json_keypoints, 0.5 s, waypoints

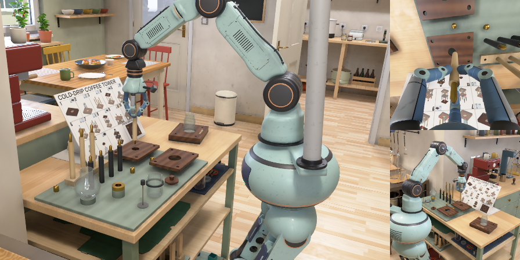R 517 -172 197, 1 0 -100, 85 52 0, 11, tips 0 -14 144, 11 6 144, -12 7 144. Base. Camera 262 1290 657, 1 -94 -33, -100 -3 4
{"arm": {"points": [516.6, -171.7, 317.0, 504.1, -179.9, 197.0, 530.7, -163.8, 197.1], "thumb": [0.0, -14.5, 144.2], "index": [11.0, 6.4, 144.1], "middle": [-11.6, 6.8, 144.2]}, "base": [0.0, 0.0, 0.000]}

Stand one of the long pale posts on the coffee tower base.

{"arm": {"points": [381.4, -306.8, 323.1, 365.2, -312.2, 203.1, 396.7, -302.1, 203.0], "thumb": [0.0, 7.4, 130.7], "index": [-15.9, -8.8, 123.2], "middle": [16.3, -9.3, 122.0]}, "base": [-0.1, 0.0, 0.000]}
